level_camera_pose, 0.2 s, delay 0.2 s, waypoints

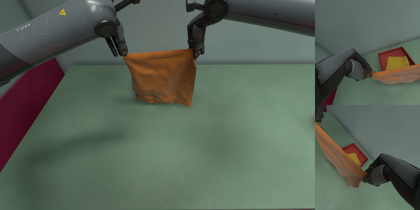R 127 257 466, 6 99 -13, -21 14 97, 0, tips 16 40 124, 24 51 125, 6 49 126, -13 48 121. L -115 249 464, 19 98 3, 32 -4 -95, 0, tips 17 -39 125, 24 -53 125, 6 -48 126, -13 -48 121. Base. Head 0 49. Camera 535, 0 75 66, 100 0 0
R532564366506599487479514597000t500500500i500500500m500500500r500500500 L471562366519598503532496405000t500500500i500500500m500500500r500500500 B500500500 E500500

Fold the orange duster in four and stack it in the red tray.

R532566363507598482480519596000t503522491i499485494m500492496r499500500 L471564362520598496530490405000t503478491i499512496m500507496
